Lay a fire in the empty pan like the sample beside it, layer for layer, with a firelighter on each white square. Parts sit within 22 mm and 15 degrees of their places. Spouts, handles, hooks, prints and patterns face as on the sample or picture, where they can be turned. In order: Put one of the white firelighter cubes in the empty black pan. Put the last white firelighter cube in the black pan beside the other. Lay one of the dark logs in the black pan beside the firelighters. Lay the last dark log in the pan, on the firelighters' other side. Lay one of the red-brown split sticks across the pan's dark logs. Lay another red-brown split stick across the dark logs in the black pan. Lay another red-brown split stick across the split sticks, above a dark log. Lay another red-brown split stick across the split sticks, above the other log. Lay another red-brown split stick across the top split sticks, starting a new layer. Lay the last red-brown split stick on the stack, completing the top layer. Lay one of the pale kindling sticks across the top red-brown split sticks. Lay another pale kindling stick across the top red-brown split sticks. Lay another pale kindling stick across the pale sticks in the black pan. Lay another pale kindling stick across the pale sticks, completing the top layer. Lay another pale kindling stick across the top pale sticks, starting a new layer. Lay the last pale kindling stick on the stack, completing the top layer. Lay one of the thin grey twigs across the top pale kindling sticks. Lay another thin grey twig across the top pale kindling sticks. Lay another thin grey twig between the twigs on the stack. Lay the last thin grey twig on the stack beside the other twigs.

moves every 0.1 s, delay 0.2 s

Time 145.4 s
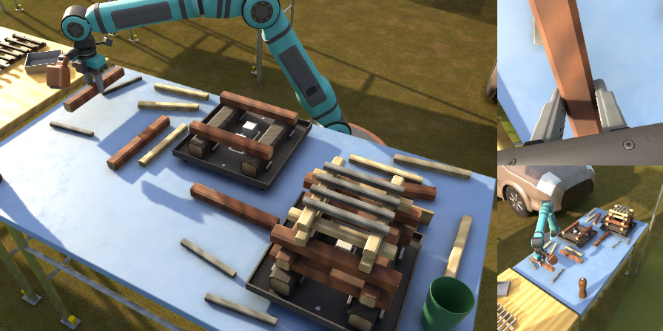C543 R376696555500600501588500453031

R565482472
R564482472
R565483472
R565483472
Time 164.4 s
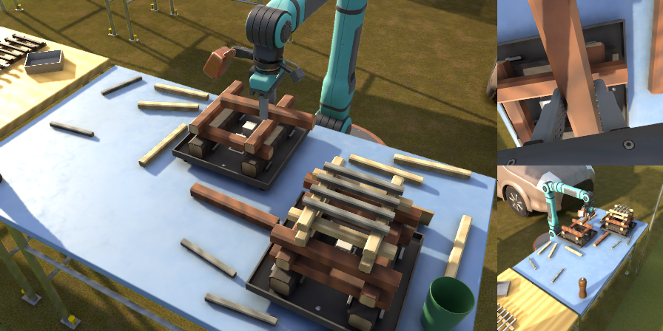C543 R510663475501600500457500410031

R459517512
R475519507500502501500
R490514503
hold
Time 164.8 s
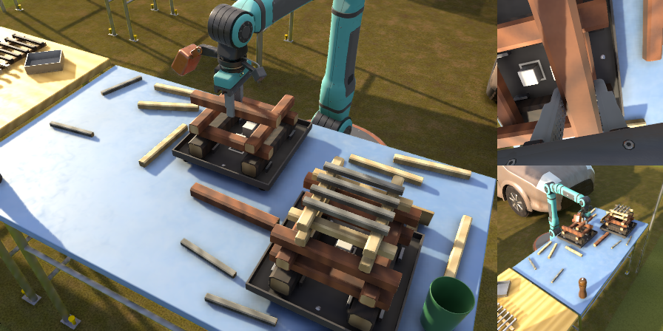C543 R490665480501600501453501412031

hold
hold
hold
hold
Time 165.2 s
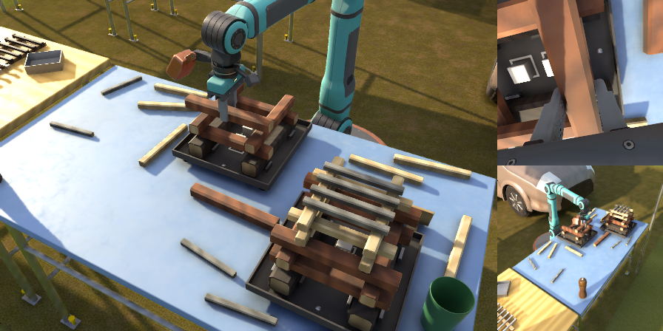C543 R487669481500600500453500412031

hold
R502499501
hold
R502499500
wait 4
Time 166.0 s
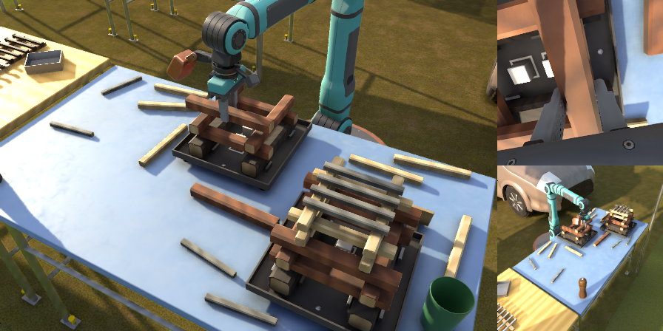C543 R487669480500600500453500412031

R501505501
R501512501
R501514501
R501511501
R501507501
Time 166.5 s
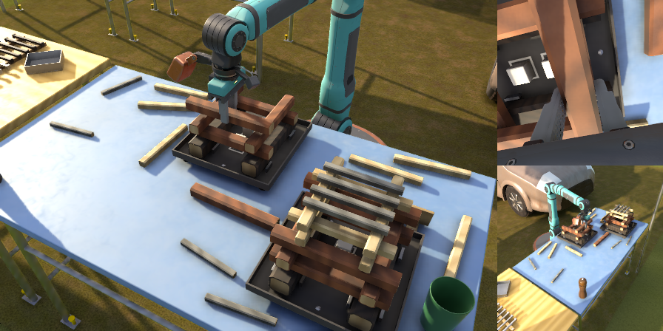C543 R487671480500600500453500412031

R501504501500500500515
hold
hold
hold
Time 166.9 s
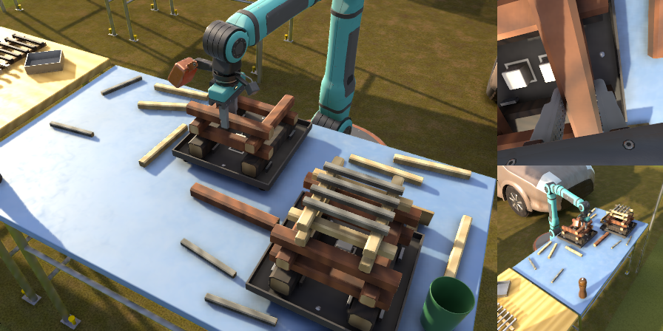C543 R487675481500600500453500412034

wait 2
R501490501
R501479500
R501462497
R501452492
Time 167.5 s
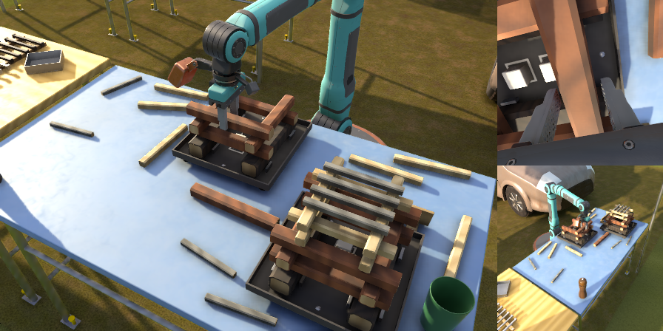C543 R487674481500600501453501412046

R502454482
R503467471500501500500
R505490458
R505510449500501500506
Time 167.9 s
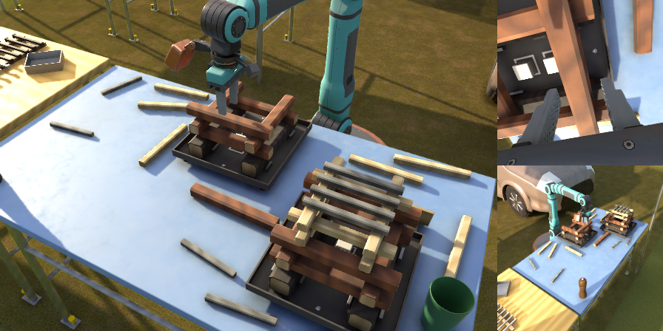C543 R487659477500600500452500412046

R505526445
R505535446
R505541449499501500500
R505545453
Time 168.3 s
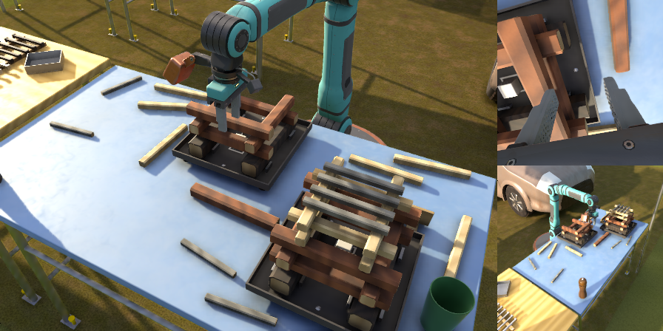C543 R489663460500600501451501413052

R505548456
R504551461
R503552468500501500500
R502551477
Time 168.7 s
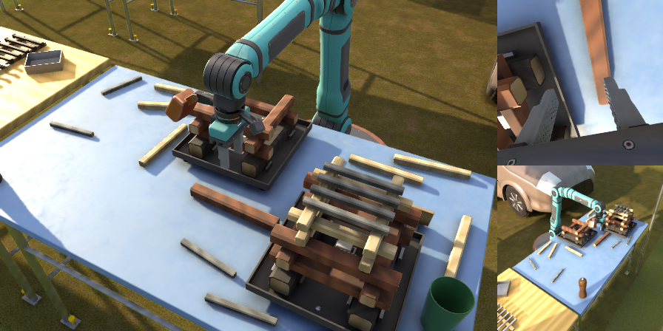C543 R490679444500600501451500413052

R502543486
R502531494
R501517499
hold
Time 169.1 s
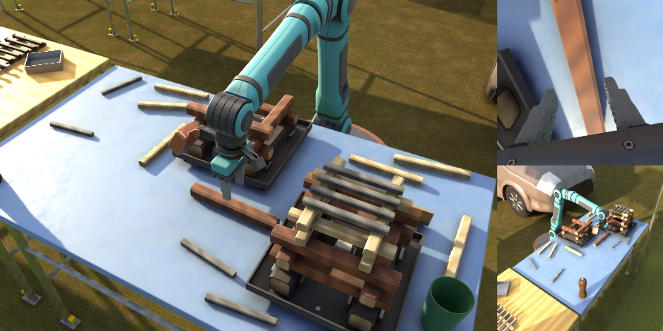C543 R491695436500600501450501413052

hold
hold
hold
R501508499499501500500
R501517498
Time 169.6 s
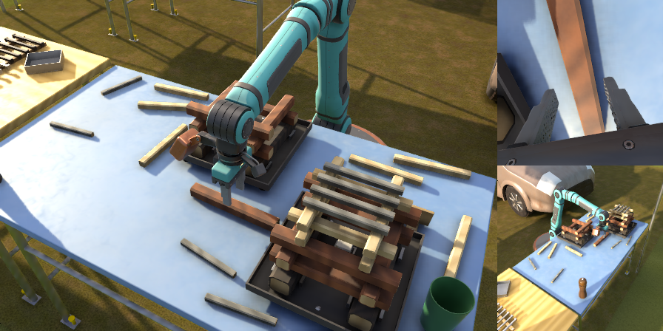C543 R491699435500600501450501413052

R501526499
R501528500
R501524501
R501517501
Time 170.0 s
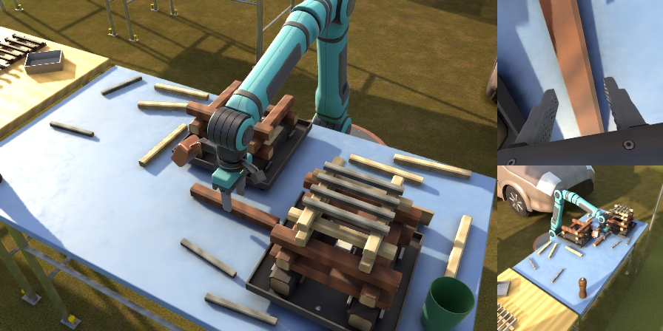C543 R491705435500600500449500414052

R501508500500500500500
hold
hold
R500498501500500500460
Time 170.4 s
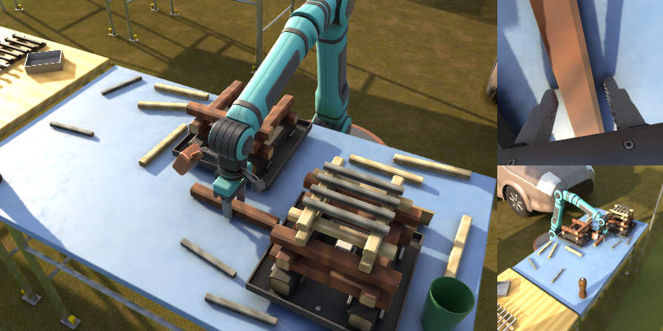C543 R491711435500600500449500414052

R500498501500500500460
R500498501500500500462
hold
R501493501
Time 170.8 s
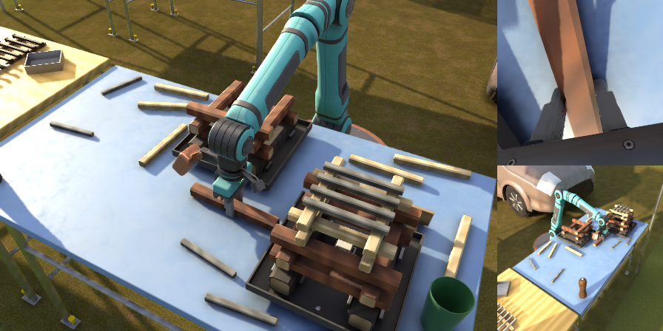C543 R491711435500600500449500414031

R501484501
R501469501
R501453501
R501439503
R502433506
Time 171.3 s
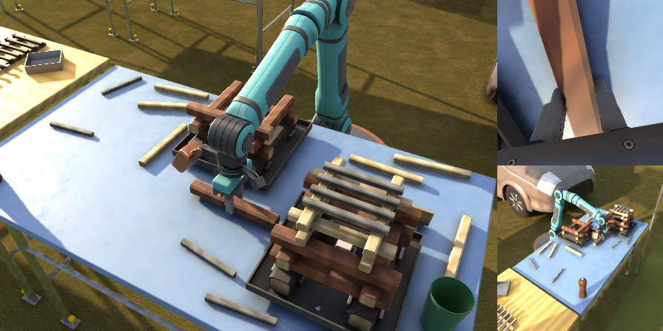C543 R491707435500600500449500414031

R503431512500499500500
R504433518
R506438528
R508445538
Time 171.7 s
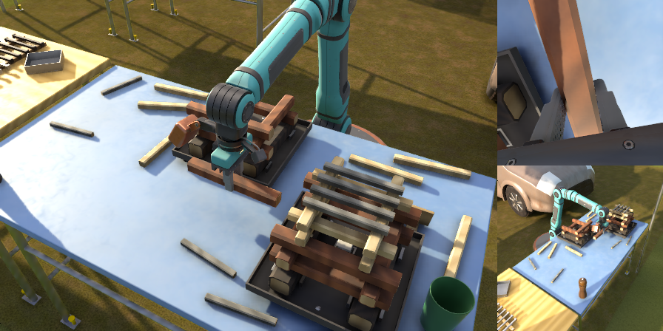C543 R491686436500600500449500414031

R511454549500499500500
R513465557
R514476563
R514484565
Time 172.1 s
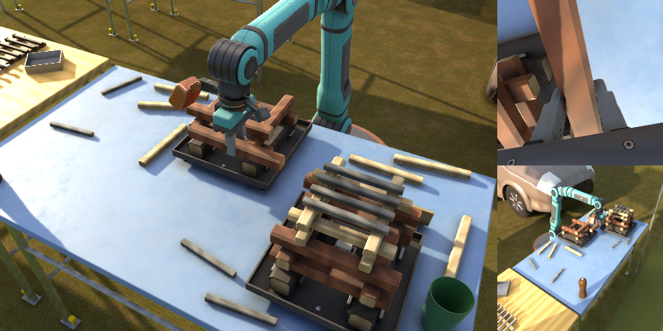C543 R493667448500600500450500413031

R515491567501499500500
R514496568
R515500568
R514502568
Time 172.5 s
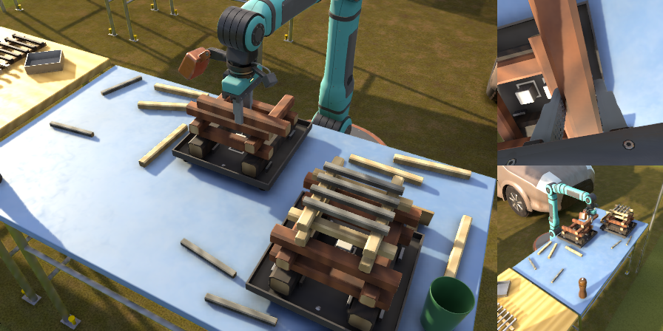C543 R498660469500600500451500413031

R515504568
R515507568500499500500
R514510565
R514513562
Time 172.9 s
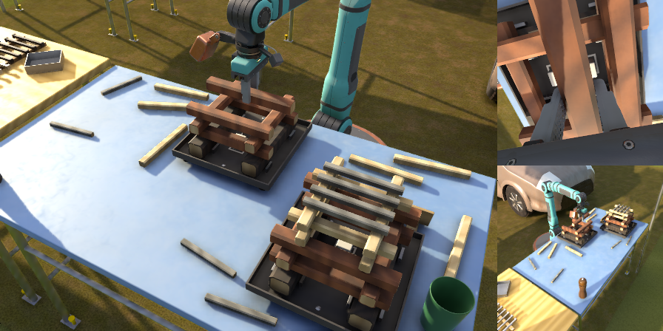C543 R502661492501600500451500413031

R511515551
R508516536
R505513520
R502508509
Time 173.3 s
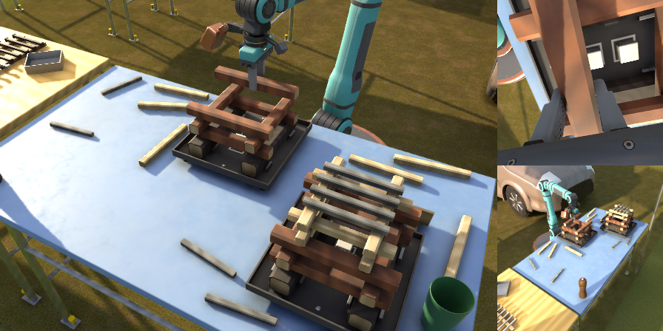C543 R507666513501600500452500412031

hold
hold
hold
R501505501
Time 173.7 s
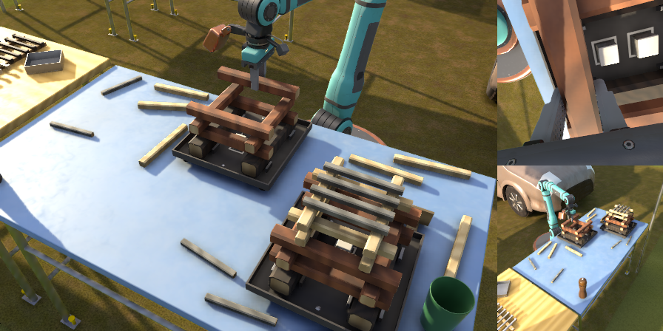C543 R508669518501600500452500412031

R501512501
R501514501
R500511501
R500507501
